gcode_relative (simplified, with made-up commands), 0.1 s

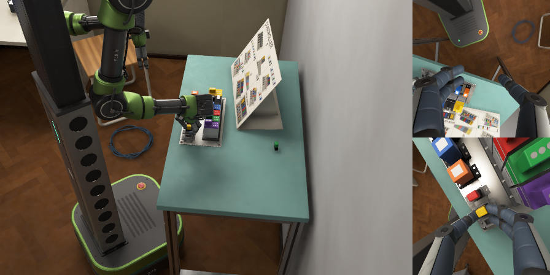R 283 -147 49, 14 22 -96, 45 -88 -14, 12, tips 0 -10 146, 12 16 144, -12 21 147. L 256 154 200, 2 -7 -100, 40 91 -5, 61, tips 0 39 146, 12 -39 147, -12 -39 147. Base. Camera -328 -1217 1303, 37 57 -73, 84 -54 1

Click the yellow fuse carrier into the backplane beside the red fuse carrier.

T1 G91 G1 X-0.1 Y0.0 Z4.0 A0.0 B0.0 C0.0 S0.0
T1 M100 (index) 0.0 1.6 0.7
T2 G91 G1 X0.0 Y0.0 Z0.0 A0.0 B0.0 C0.0 S60.8
